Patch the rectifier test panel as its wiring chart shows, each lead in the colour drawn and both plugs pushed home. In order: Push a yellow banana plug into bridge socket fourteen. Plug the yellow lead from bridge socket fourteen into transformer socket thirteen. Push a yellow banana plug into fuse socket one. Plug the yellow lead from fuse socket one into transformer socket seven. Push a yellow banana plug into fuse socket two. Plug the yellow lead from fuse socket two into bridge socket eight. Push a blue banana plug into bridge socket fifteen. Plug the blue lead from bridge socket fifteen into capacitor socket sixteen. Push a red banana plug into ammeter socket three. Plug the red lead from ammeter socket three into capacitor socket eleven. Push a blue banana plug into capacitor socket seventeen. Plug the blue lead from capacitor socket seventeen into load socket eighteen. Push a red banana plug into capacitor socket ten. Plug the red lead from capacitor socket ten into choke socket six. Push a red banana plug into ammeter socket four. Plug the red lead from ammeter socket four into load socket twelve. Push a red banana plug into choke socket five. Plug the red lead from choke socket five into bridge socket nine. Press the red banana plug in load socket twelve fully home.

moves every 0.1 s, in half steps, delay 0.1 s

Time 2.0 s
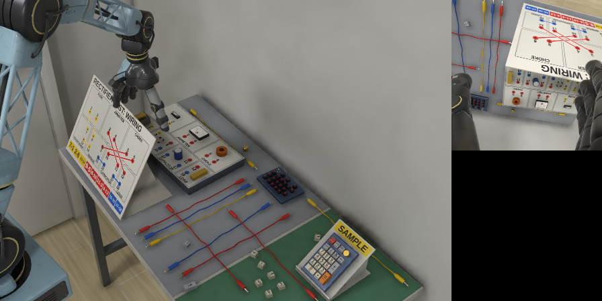C541 R443751586500600500430500572152t500408676i530590678m500590678r470590678e408621495

hold
Ri500503499r500503499
Ri500513494r500513494
Ri500520490r500520490
Ri500527483r500527483
Ri500521485r500521485
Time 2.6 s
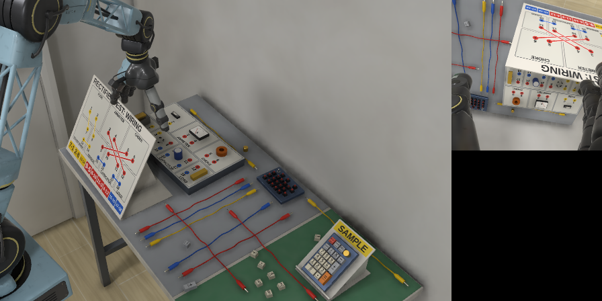C541 R443751586500600500430500571152t500407676i530610668m500590678r470610668e408621495

Ri500513489r500513489
Ri500507494r500507494
hold
hold
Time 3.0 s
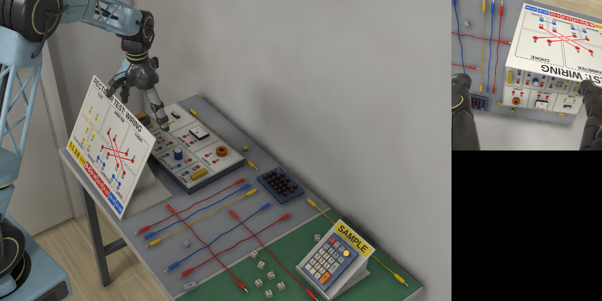C541 R443751586500600500430500571152t500407676i530625657m500590678r470625657e408621495

R506500481500502500500t500504500m500497500
R515500450500506500500t500507500m500493500
R523498427500510500500t500510500m500490500
R524498419500512500500t500510499m500490499
R524500421500512500500t500509499m500490499
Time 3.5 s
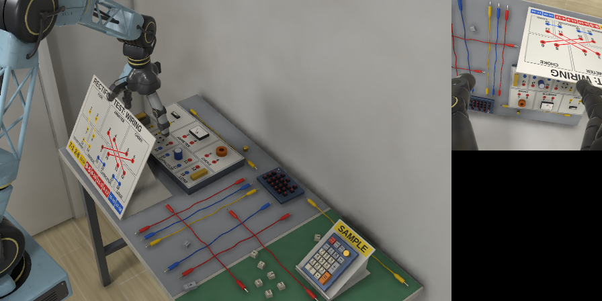C541 R446751576500600500433500575141t500416676i530625657m500581679r470625657e405618487

R526500420500512500500t500508500m500490500
R520498439t500507500m500490500
R509500469497504501500t500506500m500489500
Rt500507500m500489500
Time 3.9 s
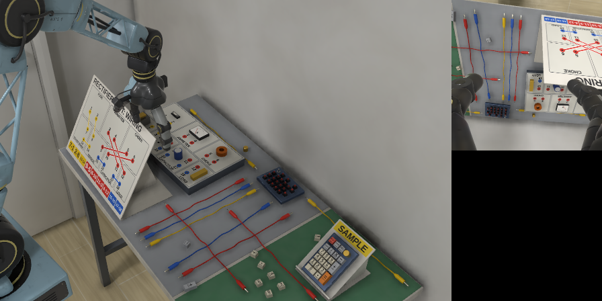C541 R451751563500600501438499579118t500426676i530625657m500568678r470625657e403615481

R499502502t500507500m500489500
R500500500500500500500t500508499m500489500
Rt500509499m500489500
R500500500t500509500m500489498
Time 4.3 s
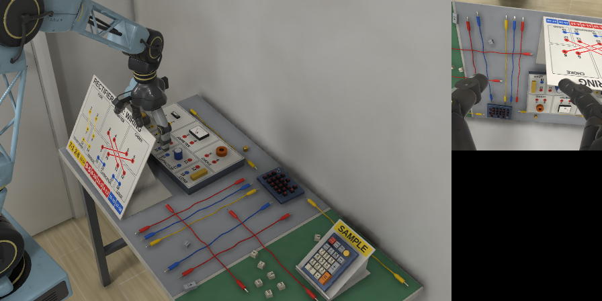C541 R451751563500600500439500579096t500434676i530625657m500554678r470625657e403615481

Rt500509500m500489492
Rt500509500m500489487
Rt500509500m500490485
Rt500509499m500490490 B500500502
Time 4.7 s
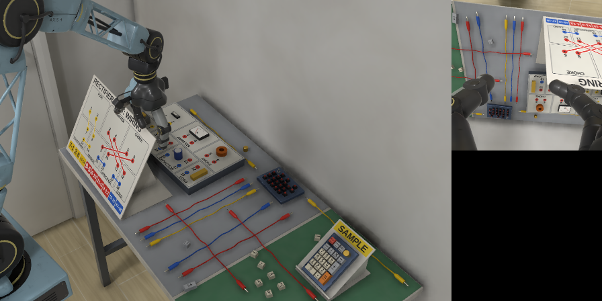C541 R451751562500600500439500579071t500444676i530625657m500538667r470625657e403615481

Rt500510494m500490495 B500500507
Rt500511489m500490499 B500500516
Rt500511485m500489500 B500500526
R497500501t500510487m500495500 B500500535
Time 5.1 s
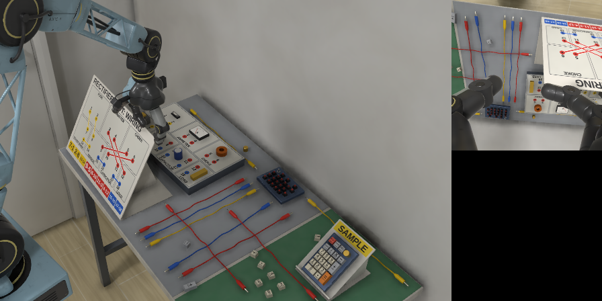C541 R447751565499600500437500577045t500458668i530625657m500526660r470625657e401615483

R497500501t500510492m500495500 B500500544
R497500501t500508497 B500500552
Rt500506500m500498500 B500500559
Rt500505501 B500500565
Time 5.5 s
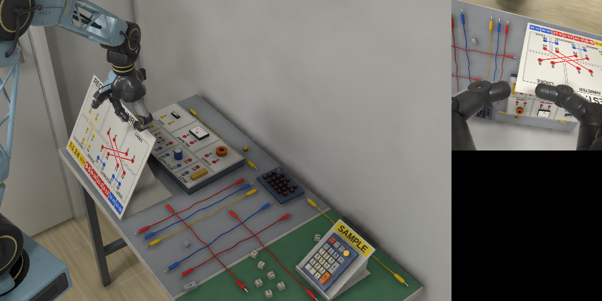C541 R430751575499600500427500569028t500469657i530625657m500520660r470625657e395615487

Rt500506501 B500500571
R497500500t500505500 B500500576
Rt500505500 B500500580
Rt500501499i500499501m500496498r500499501 B500500583
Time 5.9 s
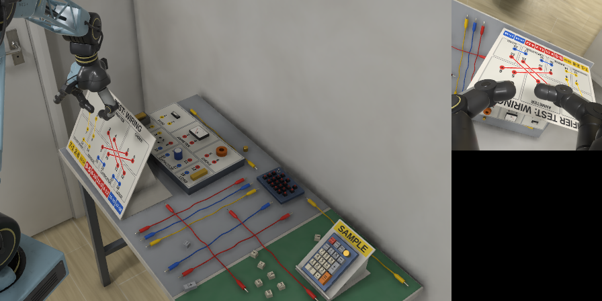C541 R401751586500600500415500553022t500475658i530625657m500520660r470625657e384615493

Ri500500501m500500499r500500501 B500500584
Rt500502500m500501500 B500500584
B500500583
B500500582
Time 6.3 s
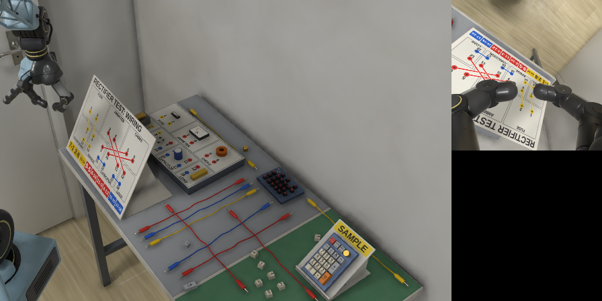C541 R366751590500600499405500532019t500476658i530625657m500520659r470625657e371615497

B500500579
Ri500501499r500501499 B500500574
B500500569
B500500563
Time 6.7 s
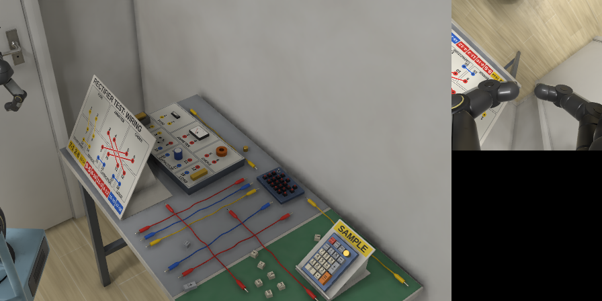C541 R333751588500600499401500511019t500478658i530623658m500520660r470623658e358615497

R502498499i500502498r500502498 B500500557
B500500549
R502500501 B500500541
R502500502 B500500531
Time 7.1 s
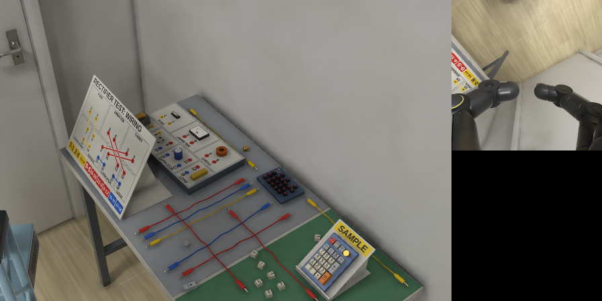C541 R311751581500600500400500495019t500478658i530623659m500520660r470623659e350615496

R502500502 B500500522
B500500513
R504500501 B502500505
B509500500
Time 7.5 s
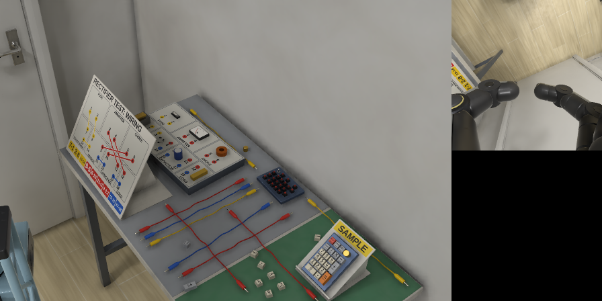C541 R303751578500600500401500490019t500478658i530623659m500520660r470623659e348615495

B521500499
R498502502 B534500499
B545500499
B554500499
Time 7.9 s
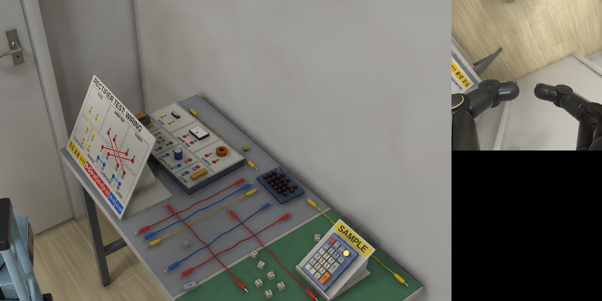C541 R302751588500600500401500490019t500478658i530623659m500520660r470623659e345615507

B562500500
B567500500
B571500500
B572500500
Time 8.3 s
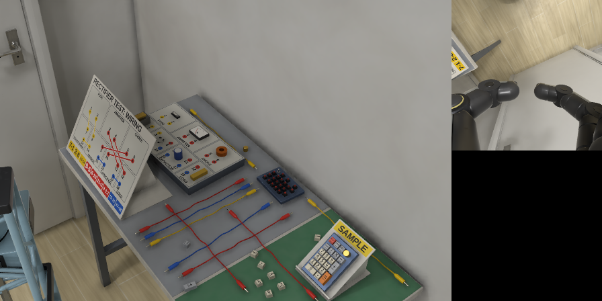C541 R296751612500600500401500490019t500478658i530623659m500520660r470623659e339615532

B571500500
B566500500
B560500500
B552500500
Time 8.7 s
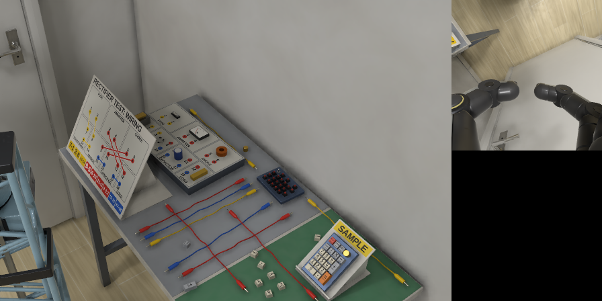C541 R290751639500600499401500490019t500478658i530623659m500520660r470623659e333615558

B543500500
B531500500
B518500500
B507500498
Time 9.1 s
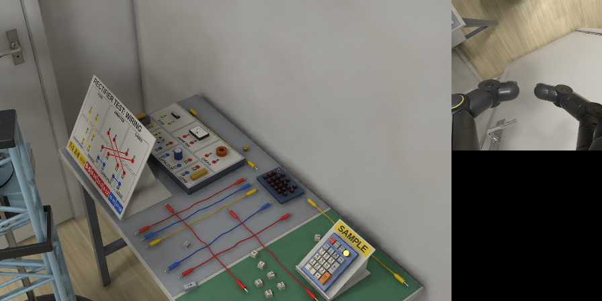C541 R286751655500600499401500490019t500478658i530623659m500520660r470623659e330615572

B501500494
B500500486
B500500477
R502500502 B500500468
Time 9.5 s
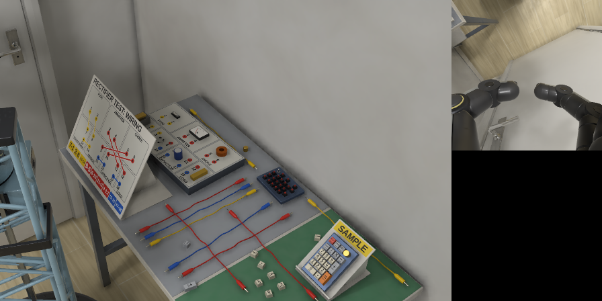C541 R289751657500600500400500492019t500478658i530623659m500520660r470623659e332615572

B499500459
B499500452
R502500501 B499500445
B500500438
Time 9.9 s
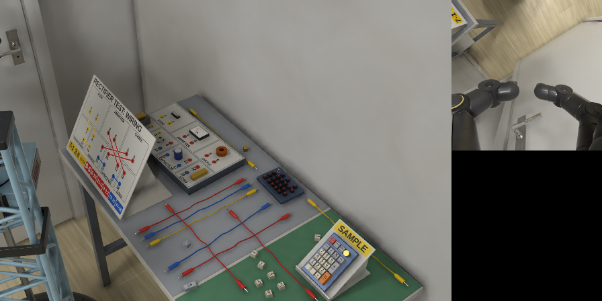C541 R307751662500600499400500504019t500478658i530623659m500520660r470623659e340615573

B500500432
R502500499 B500500427
R502500499 B500500423
B500500419
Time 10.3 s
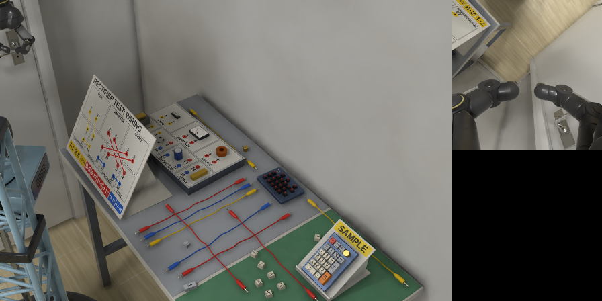C541 R336751667500600499403500523019t500478658i530623659m500520660r470623659e351615573

B500500417
B500500416
B500500415
B500500416
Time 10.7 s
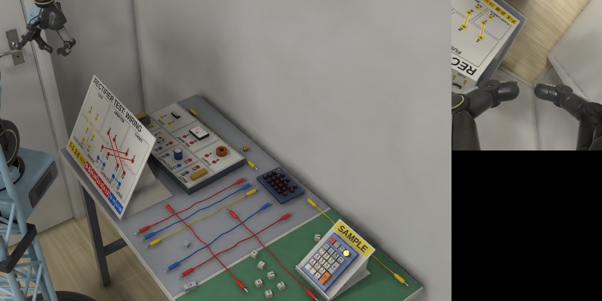C541 R371751665500600499411500545019t500478658i530623659m500520660r470623659e365615570

B500500417
B500500420
B500500423
B500500427
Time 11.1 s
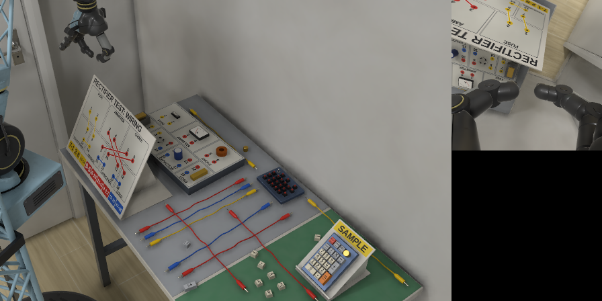C541 R404751655499600500423500564019t500478658i530623659m500520660r470623659e377615564

B500500432
B500500439
B500500446
B500500453
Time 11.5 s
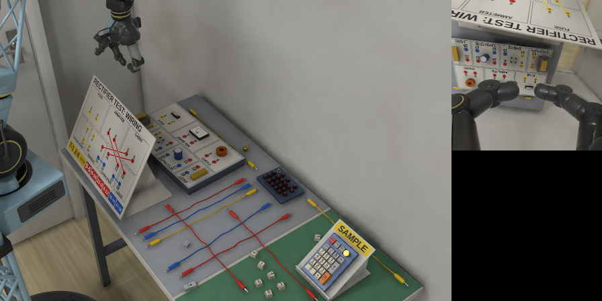C541 R429751642499600500436500577019t500478658i530623659m500520660r470623659e385615558

B500500460
R497500501 B500500468
B500500477
B500500486
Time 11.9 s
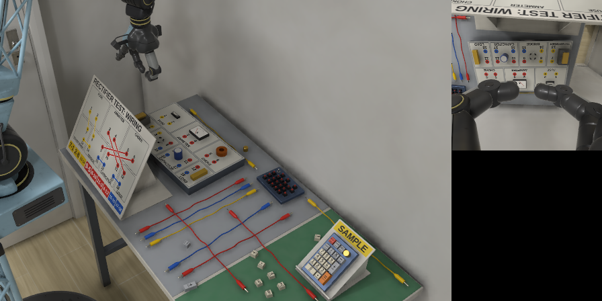C541 R442751632499600500445500583019t500478658i530623659m500520660r470623659e388615554

R497498501
hold
hold
hold
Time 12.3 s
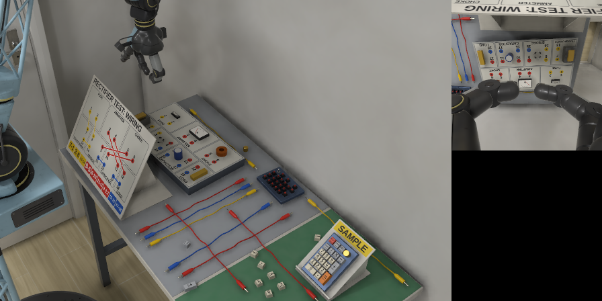C541 R443751631499600500446500584019t500478658i530623659m500520660r470623659e389615554

hold
R531496496505486504500
R560492491510472508500
R582490487512464508500
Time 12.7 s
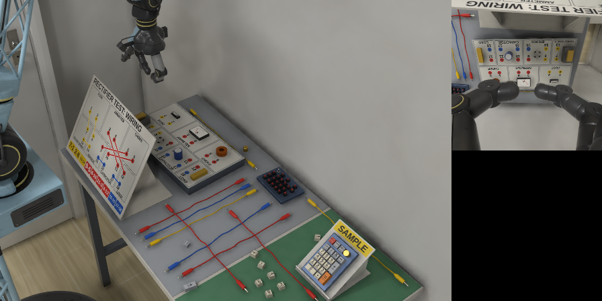C541 R448750630497600503439496579019t500478658i530623659m500520660r470623659e392616553

R582488488512462508500
R579490491515462507500
R580492489515464507500
R580496487515466507500
